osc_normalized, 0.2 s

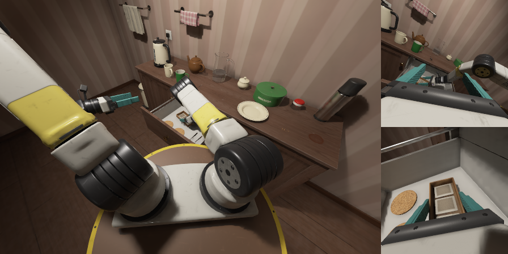R 758 -19 610, 65 45 -61, 57 -82 0, 85. L 510 246 1010, 56 -82 -14, -76 -57 31, 110. Camera -56 -4 1400, 66 -5 -75, -7 -100 0

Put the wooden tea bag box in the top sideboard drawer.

[-0.001, 0.000, -0.064, 0.000, 0.000, 0.000, -0.33, 0.000, 0.000, 0.000, 0.000, 0.000, 0.000, -1.00]
